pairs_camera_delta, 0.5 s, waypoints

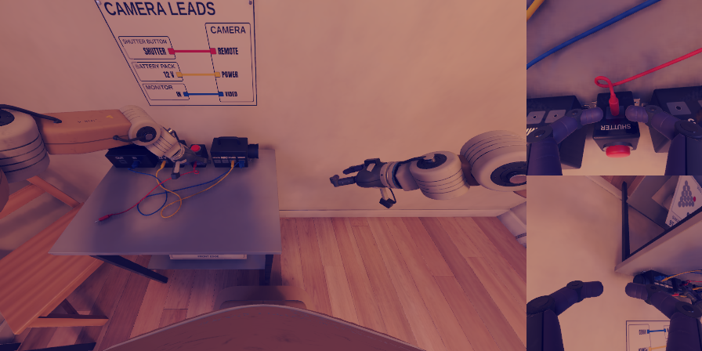R 231 -3 535, -35 -1 94, -86 39 -32, 24, tips 0 -21 130, 0 20 131. L -278 -48 711, 2 20 98, -100 -4 3, 25, tips 0 21 130, 0 -20 130. Base. Head 0 50. Camera 564, 0 -64 -77

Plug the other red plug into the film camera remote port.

R: position x=+0 y=+0 z=+0 rotation rx=+0.0 ry=+0.1 rz=+0.0 grip=+1 thumb thumb_x=+0 thumb_y=+0 thumb_z=+0 index index_x=+0 index_y=+0 index_z=+0 | L: position x=-43 y=+15 z=-60 rotation rx=-0.2 ry=-12.1 rz=-13.7 grip=+1 index index_x=+0 index_y=-1 index_z=+0 | base forward=+0 left=+0 turn_left=+0.0
